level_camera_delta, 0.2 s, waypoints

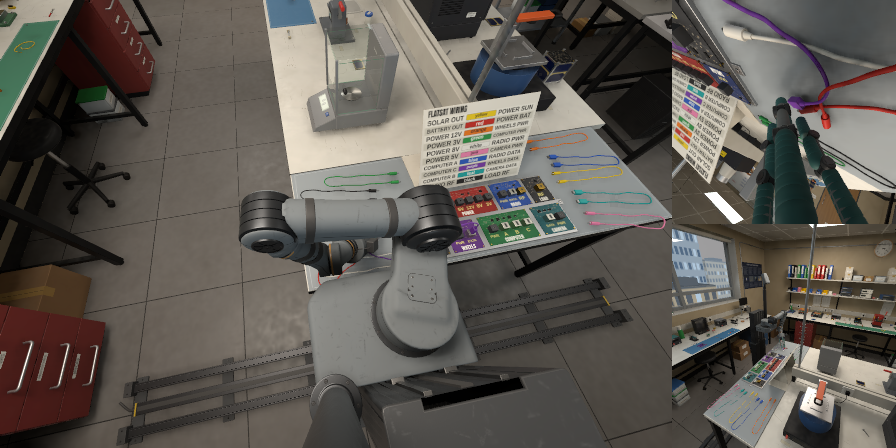R 127 798 401, 48 63 61, -39 78 -50, 33. Base. Camera 1706, 0 89 46, 100 0 0

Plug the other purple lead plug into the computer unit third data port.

R510510492500499500500 B500501500
